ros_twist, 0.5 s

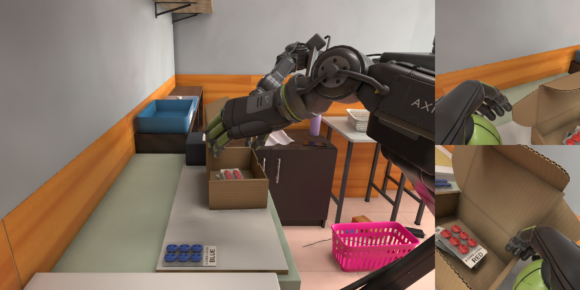R 489 -116 91, 13 27 -95, 89 39 24, 71, tips 15 4 124, 21 89 125, 4 90 125, -13 90 121, -28 91 109. L 504 177 210, 10 -58 -81, -99 5 -16, 50, tips 15 -14 124, 21 -79 125, 4 -80 125, -13 -80 122, -28 -81 109. Base. Camera 548 682 384, -1 -94 -34, -100 1 1

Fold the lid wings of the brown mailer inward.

right_twist: {linear: {x: 0.000, y: 0.001, z: 0.000}, angular: {x: 0.00, y: 0.00, z: 0.00}}
right_gripper: {position: 0.070}
right_thumb: {thumb_x: 0.000, thumb_y: 0.000, thumb_z: 0.000}
right_index: {index_x: 0.000, index_y: 0.000, index_z: 0.000}
right_middle: {middle_x: 0.000, middle_y: -0.002, middle_z: 0.000}
right_ring: {ring_x: 0.000, ring_y: 0.000, ring_z: 0.000}
right_little: {little_x: 0.000, little_y: 0.000, little_z: 0.000}
left_twist: {linear: {x: 0.161, y: 0.002, z: -0.060}, angular: {x: -0.65, y: 0.23, z: 0.12}}
left_gripper: {position: 0.050}
left_thumb: {thumb_x: 0.000, thumb_y: 0.000, thumb_z: 0.000}
left_index: {index_x: 0.000, index_y: 0.000, index_z: 0.000}
left_middle: {middle_x: 0.000, middle_y: 0.000, middle_z: 0.000}
left_ring: {ring_x: 0.000, ring_y: 0.000, ring_z: 0.000}
left_little: {little_x: 0.000, little_y: 0.000, little_z: 0.000}
cmd_vel: {linear: {x: 0.000, y: 0.000}, angular: {z: 0.000}}
